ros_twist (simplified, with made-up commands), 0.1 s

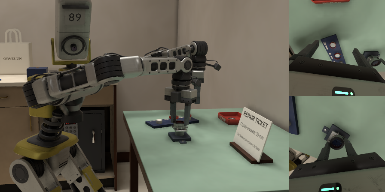R 495 16 69, 0 0 -100, 97 -23 0, 45. L 495 246 111, 0 0 -100, 29 -96 0, 110. Base. Camera 873 -1227 419, -38 90 -20, 92 39 1

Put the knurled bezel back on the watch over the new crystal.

right_twist: {linear: {x: 0.000, y: 0.000, z: 0.000}, angular: {x: 0.00, y: 0.01, z: -0.04}}
right_gripper: {position: 0.055}
left_twist: {linear: {x: 0.000, y: 0.000, z: 0.000}, angular: {x: 0.00, y: 0.00, z: 0.00}}
left_gripper: {position: 0.110}
cmd_vel: {linear: {x: 0.000, y: 0.000}, angular: {z: 0.00}}
